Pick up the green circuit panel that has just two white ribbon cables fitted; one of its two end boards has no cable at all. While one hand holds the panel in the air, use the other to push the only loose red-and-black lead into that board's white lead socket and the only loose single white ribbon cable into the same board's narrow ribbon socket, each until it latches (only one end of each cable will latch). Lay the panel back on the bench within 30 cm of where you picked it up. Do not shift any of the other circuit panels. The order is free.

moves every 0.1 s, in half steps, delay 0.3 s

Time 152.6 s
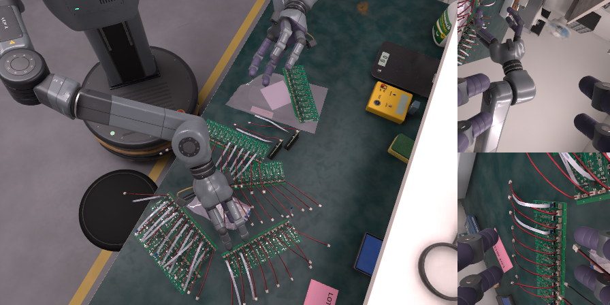C567 R501722290535567434470574560073t522455676i522548675m478549675r478456676e376675371 L529680383462503408539410481090t522555676i522445676m478446676r478555676e520659544

R420450525503494499500
R419454527502496501500e403472489
R416464530502496501500
R413470532
R410476536502498501500
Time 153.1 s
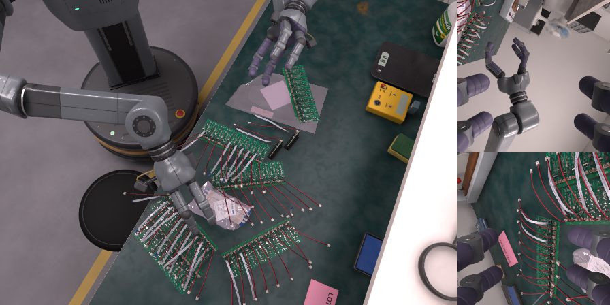C567 R480707297539566436468575558071t522455676i522545676m478545676r478456676e348667364 L529680383462503408539410481090t522555676i522445676m478446676r478555676e520659544

R410474536
R411474534502498501500
R411474534
R411476534501498503500
R417476533e418488531
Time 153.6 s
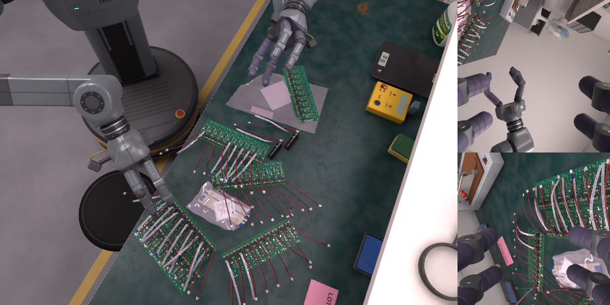C567 R455699307541566437467575557071t522455676i522545676m478545676r478456676e322665367 L529680383462503408539410481090t522555676i522445676m478446676r478555676e520658544

R449486521502498501500
R484496506
hold
hold
hold
